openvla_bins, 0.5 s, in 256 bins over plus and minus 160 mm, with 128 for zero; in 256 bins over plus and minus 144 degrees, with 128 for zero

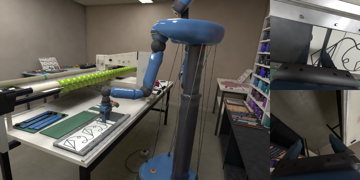R 586 -116 1993, 5 78 63, -73 -40 55, 94. L -220 230 1246, -5 97 25, -38 22 -90, 42. Base. Camera 1422, 5 -97 -25

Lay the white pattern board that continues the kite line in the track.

128 128 128 128 128 128 255 115 96 138 128 128 128 124 128 128 128
